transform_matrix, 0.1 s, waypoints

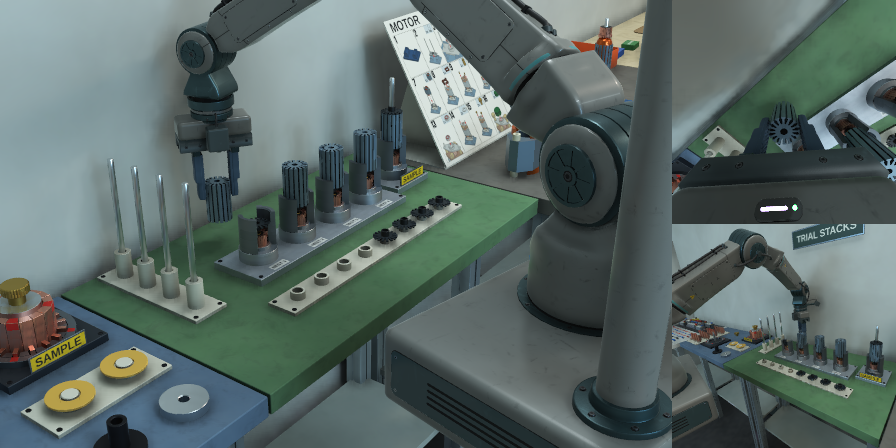R 686 89 872, 0 0 -100, -39 -92 0, 40. Camera -407 765 1407, 69 -58 -43, -65 -76 -1
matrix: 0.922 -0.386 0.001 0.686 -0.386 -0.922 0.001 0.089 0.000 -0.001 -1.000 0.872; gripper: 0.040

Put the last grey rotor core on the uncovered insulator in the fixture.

matrix: 0.892 -0.452 0.003 0.635 -0.452 -0.892 -0.003 0.089 0.004 0.001 -1.000 0.930; gripper: 0.029
